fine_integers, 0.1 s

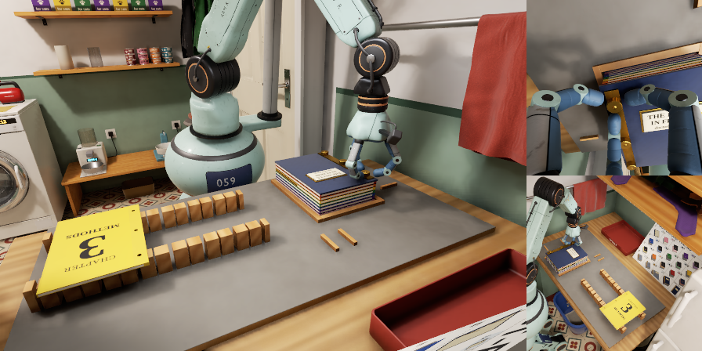R 386 219 74, 0 0 -100, -68 -74 0, 30, tips 0 -23 132, 20 11 132, -20 12 132. Base. Camera 884 -243 363, -84 36 -40, 41 91 -4
38598,21931,7391,-29264,11387,-23,3023,0,-2320,13207,2015,1124,13227,-1999,1153,13214,0,0,0

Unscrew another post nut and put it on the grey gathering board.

38576,21935,7376,-29258,11386,-30,2863,0,-2066,13207,1820,1027,13224,-1792,1046,13213,11,-2,-4
